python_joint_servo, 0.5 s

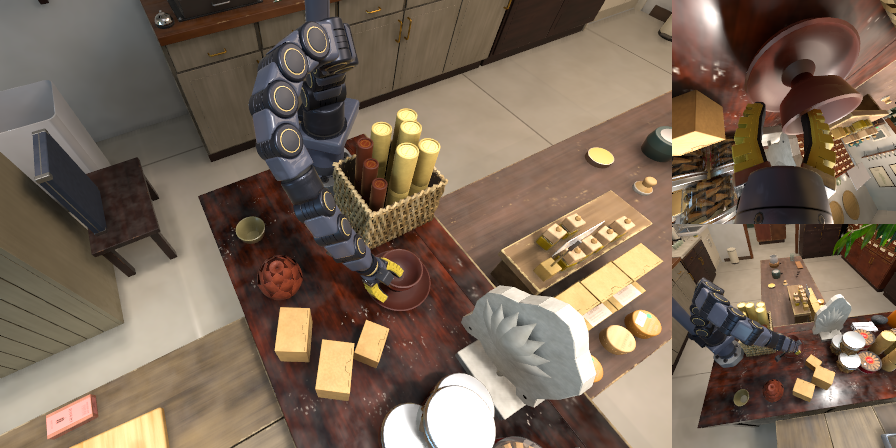R joints 49 16 33 26 -26 9 -52, 241 -312 988, 49 16 -86, 32 88 34, 42. Camera 226 -633 1666, -17 53 -83, 96 29 0
arm.servo_j([0.859, 0.276, 0.569, 0.456, -0.457, 0.154, -0.905])
arm.gripper.move(0.042)

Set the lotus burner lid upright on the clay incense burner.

arm.servo_j([1.145, 0.217, 0.399, 0.496, -0.442, 0.187, -0.877])
arm.gripper.move(0.043)
